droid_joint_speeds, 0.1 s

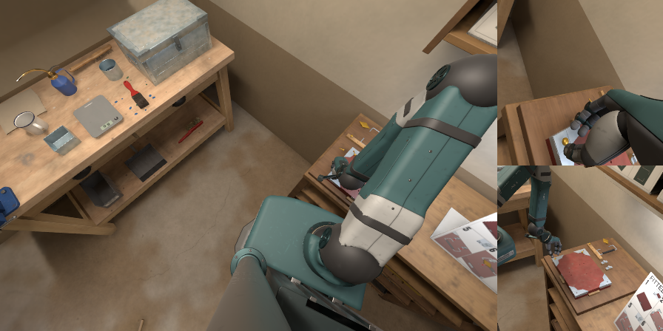R joints 6 49 144 -47 -16, 398 -29 89, -5 -16 -99, 99 12 -7, 21, tips 15 29 124, 24 65 125, 7 65 125. Torso joints 821. Camera -10 196 907, 33 15 -93, 41 -91 0

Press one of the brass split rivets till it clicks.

[0.00, 0.00, 0.00, 0.00, 0.00, 0.78, 0.000, 0.000, 0.000, 0.000, 0.000, 0.000, 0.000, 0.000, 0.000, 0.000]
